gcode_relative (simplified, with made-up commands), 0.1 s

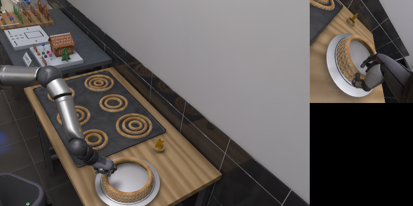R 28 -707 58, 0 0 -100, 44 -90 0, 11, tips 16 23 91, 15 56 91, 5 37 55, -8 36 49. Base. Camera -652 -1095 1022, 77 23 -60, 35 -93 9

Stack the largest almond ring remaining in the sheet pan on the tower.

G91 G1 X0.0 Y0.0 Z0.0 A0.0 B0.0 C0.0 S12.2
M100 (index) -1.0 -0.3 1.0
M100 (middle) 0.0 -0.4 1.6
M100 (ring) 0.0 -0.1 1.1
